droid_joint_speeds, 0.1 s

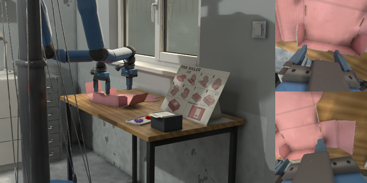R joints -13 10 83 2 -90 11, 494 -113 872, 4 4 -100, 4 -100 -4, 0. L joints -31 2 88 0 -90 33, 392 30 846, 1 0 -100, 4 -100 0, 93. Torso joints 803. Base. Camera -1270 -1868 1312, 71 68 -18, 69 -72 0

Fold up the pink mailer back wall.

[-0.04, 0.19, -0.33, -0.24, 0.77, 0.04, 1.00, 0.00, 0.00, 0.00, 0.00, 0.00, 0.00, 0.00, 0.000, 0.000, 0.000, 0.00]
